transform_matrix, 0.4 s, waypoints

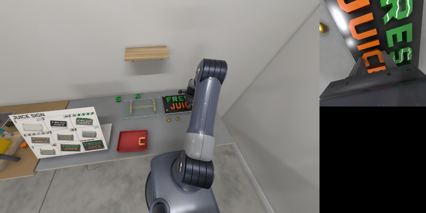R 555 -174 36, 0 0 -100, 100 0 0, 55. Base. Head -8 52. Camera 15 142 749, 61 -9 -79, -14 -99 0
matrix: 0.004 1.000 0.004 0.555 1.000 -0.004 -0.002 -0.174 -0.002 0.004 -1.000 0.036; gripper: 0.055
base: 0.000 0.000 0.000
head: -0.139 0.909

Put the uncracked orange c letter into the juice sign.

matrix: 0.005 1.000 0.001 0.554 1.000 -0.005 -0.003 -0.174 -0.003 0.001 -1.000 0.037; gripper: 0.069
head: -0.138 0.909
